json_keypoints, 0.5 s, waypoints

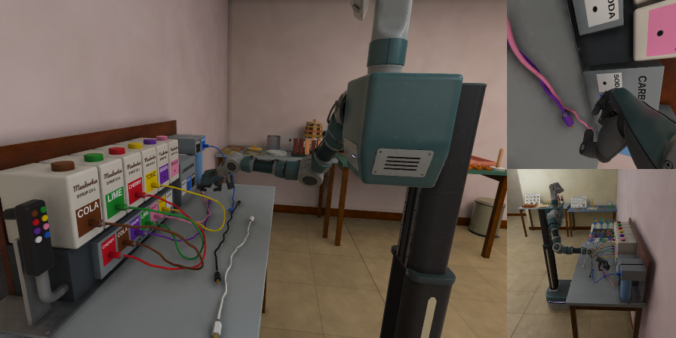R 591 -542 882, 15 -61 -78, 97 25 0, 16, tips 17 25 106, 17 69 108, 6 44 74, -10 41 66, -21 39 59. Base. Camera 261 660 1290, 10 -97 -23, -99 -11 3
{"arm": {"points": [572.4, -468.9, 975.4, 573.3, -546.4, 882.0, 608.6, -537.4, 881.9], "thumb": [17.3, 24.9, 106.0], "index": [17.1, 69.1, 107.8], "middle": [6.1, 43.7, 73.9], "ring": [-9.6, 40.7, 65.6], "little": [-21.2, 39.3, 59.4]}, "base": [0.0, 0.0, 0.000]}

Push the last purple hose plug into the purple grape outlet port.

{"arm": {"points": [575.4, -473.9, 938.0, 573.0, -549.7, 843.3, 608.7, -542.2, 843.4], "thumb": [17.0, 25.0, 105.9], "index": [17.3, 69.5, 107.2], "middle": [6.1, 43.7, 74.1], "ring": [-9.6, 40.7, 65.7], "little": [-20.6, 39.0, 59.6]}}
